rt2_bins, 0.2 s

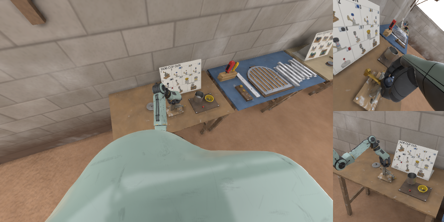R 565 -271 164, -1 0 -100, -1 -100 0, 34, tips 21 29 149, 31 82 150, 8 82 150, -13 52 67. Base. Camera 92 -24 942, 46 -18 -87, -36 -93 0

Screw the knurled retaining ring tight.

0 128 128 128 127 128 185 166 129 125 127 128 132 127 128 131 127 128 128 128 128 128 128
